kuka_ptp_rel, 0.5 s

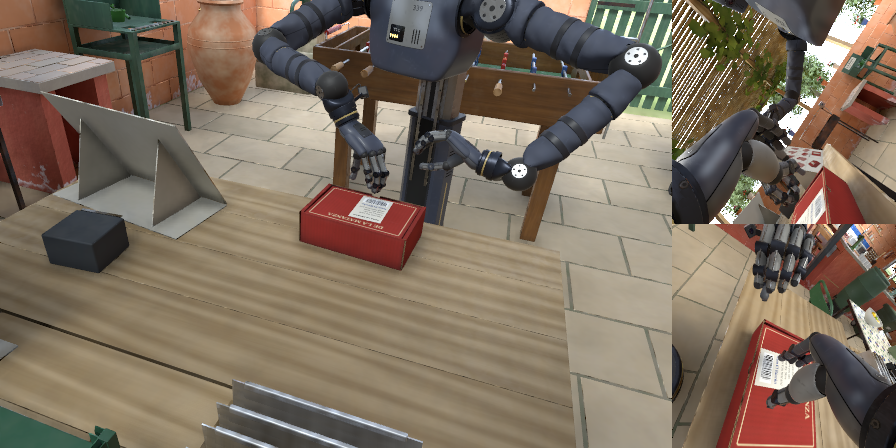R joints 69 9 -89 87 -99 51 159, 439 145 918, 1 0 -100, -7 100 0, 60, tips 13 10 128, 22 82 129, 2 89 129, -14 89 126, -32 87 110. L joints 21 83 -72 108 11 62 11, 331 225 964, 40 -78 -49, 19 59 -78, 21, tips 15 -29 124, 21 -65 125, 4 -65 125, -12 -65 121, -27 -67 110. Torso joints 759. Base. Camera 1283 764 1422, -66 -55 -52, -66 75 5

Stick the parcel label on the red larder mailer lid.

R: PTP_REL {A1 4.50, A2 10.18, A3 5.18, A4 6.86, A5 7.58, A6 6.05, A7 -4.23}
R: GRIP(96.0)
R: SET_thumb({thumb_x 0.9, thumb_y -4.5, thumb_z -1.1})
R: SET_index({index_x -0.9, index_y 2.9, index_z -0.7})
R: SET_middle({middle_x 1.1, middle_y 4.2, middle_z -0.4})
R: SET_ring({ring_x 0.5, ring_y 2.5, ring_z -0.9})
R: SET_little({little_x 1.6, little_y 5.4, little_z -3.3})
L: PTP_REL {A1 -0.03, A2 0.01, A3 -0.01, A4 -0.16, A5 0.03, A6 0.22, A7 -0.02}
L: GRIP(21.6)
